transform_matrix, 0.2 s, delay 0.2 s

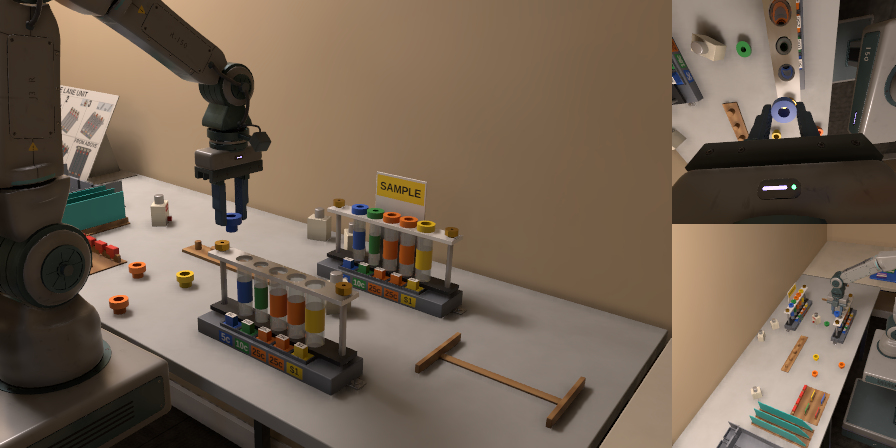R 392 -36 215, 0 0 -100, -100 7 0, 34. Base. Camera -361 -819 582, 76 56 -33, 60 -80 2
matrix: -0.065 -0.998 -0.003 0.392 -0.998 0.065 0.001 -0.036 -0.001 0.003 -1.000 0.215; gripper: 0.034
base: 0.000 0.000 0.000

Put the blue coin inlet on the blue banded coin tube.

matrix: -0.037 -0.999 -0.004 0.380 -0.999 0.037 0.002 -0.076 -0.002 0.004 -1.000 0.180; gripper: 0.024
